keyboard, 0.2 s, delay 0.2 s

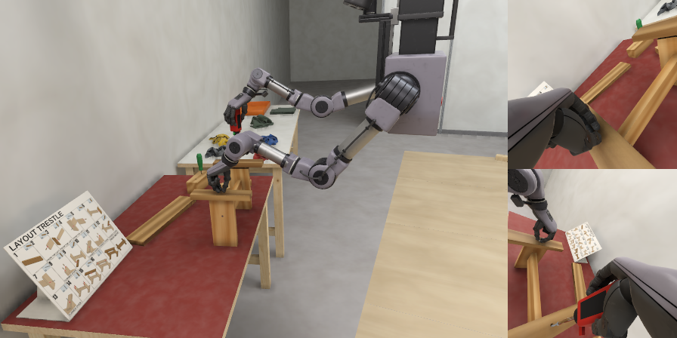R -96 358 1607, -14 99 7, -84 -8 -53, 31, tips -7 19 121, 22 61 123, 5 70 124, -13 77 122, -32 66 110. L -158 547 1286, 0 100 0, 89 0 -46, 3, tips 15 -38 124, 21 -56 125, 5 -56 125, -11 -40 66, -27 -38 59. Base. Camera 801, -2 34 94, 100 6 0

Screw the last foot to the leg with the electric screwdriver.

R> f1 x15 little 1 0 0 L> z3
